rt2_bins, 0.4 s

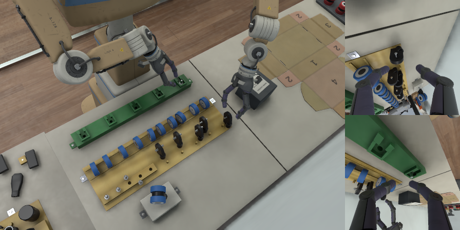R 291 68 80, 40 41 -82, -71 71 1, 29, tips 0 -23 146, 0 22 147. L 527 165 95, 32 -41 -86, 92 -9 39, 60, tips 0 39 146, 0 -38 147. Base. Camera 745 -360 942, -33 34 -88, 58 81 9

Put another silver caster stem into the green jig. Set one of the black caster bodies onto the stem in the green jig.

0 173 69 131 128 127 119 197 128 128 128 128 128 128 128 128 128 128 128 128 134 128 128 128 128 128 128 128 128 128
